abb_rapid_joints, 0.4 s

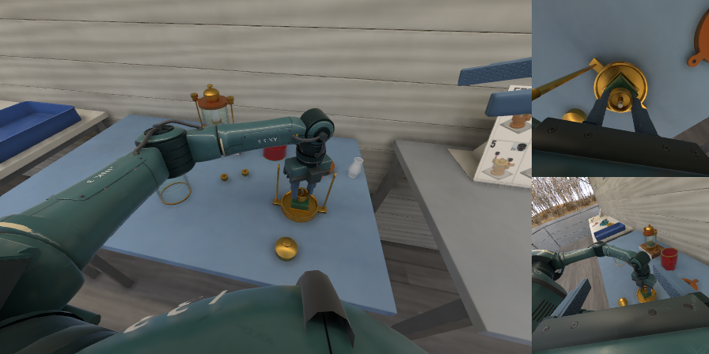R joints 51 55 -6 117 -60 77 -14, 386 -175 410, 22 93 -31, 97 -25 -7, 110. L joints 78 10 -83 77 -102 93 99, 491 -2 72, -1 1 -100, 54 -84 -1, 39. Torso joints 356. Base. Head 13 44. Camera 109 18 488, 70 16 -70, 22 -98 0
T_ROB_R: MoveAbsJ [50.8,54.5,-5.8,117.0,-59.5,76.7,-14.2], vmax, fine, tool0;
T_ROB_R: g_MoveTo 110.0;
T_ROB_L: MoveAbsJ [78.3,9.8,-82.6,76.7,-102.1,93.1,98.6], vmax, fine, tool0;
T_ROB_L: g_MoveTo 39.4;
Set_torso [356.3];
Set_base [0.0,0.0,0.0];
Set_head [12.8,44.0];

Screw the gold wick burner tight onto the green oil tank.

T_ROB_L: MoveAbsJ [79.9,10.1,-84.9,76.6,-99.9,91.2,52.6], vmax, fine, tool0;
T_ROB_L: g_MoveTo 33.6;
Set_base [0.1,-0.1,0.0];
